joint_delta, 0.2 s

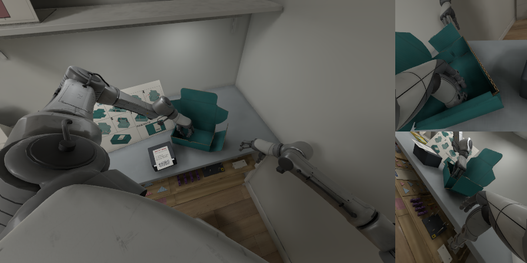R joints 37 38 -59 103 63 -41 -16, 569 -30 53, 5 18 -98, 28 94 19, 86, tips 10 1 136, 25 103 136, 7 104 135, -11 44 72. L joints 51 68 -100 79 -21 30 73, 550 349 17, 0 -2 -100, -33 94 -1, 8, tips 17 -39 132, 25 -63 134, 6 -64 134, -11 -44 67. Torso joints 825. Base. Head 28 52. Camera 118 35 717, 54 29 -79, 47 -88 0

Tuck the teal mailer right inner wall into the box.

R501484505486500517494491t500502498i500493500m500489500r500500500 L488490503487504500489504t499502501i500498501m500498501r500500500 T499 B500500500 E500500
